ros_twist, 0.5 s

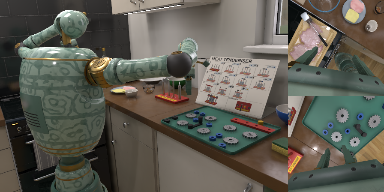R 415 -435 135, -1 0 -100, -82 -58 1, 38. L 336 330 284, 29 0 -96, 0 -100 0, 110. Base. Camera -594 -989 446, 74 61 -27, 62 -78 -6

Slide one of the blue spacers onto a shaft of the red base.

right_twist: {linear: {x: 0.082, y: -0.086, z: -0.155}, angular: {x: 0.01, y: 0.01, z: -0.55}}
right_gripper: {position: 0.038}
left_twist: {linear: {x: 0.000, y: 0.000, z: 0.000}, angular: {x: 0.00, y: 0.00, z: 0.00}}
left_gripper: {position: 0.110}
cmd_vel: {linear: {x: 0.000, y: 0.000}, angular: {z: 0.000}}
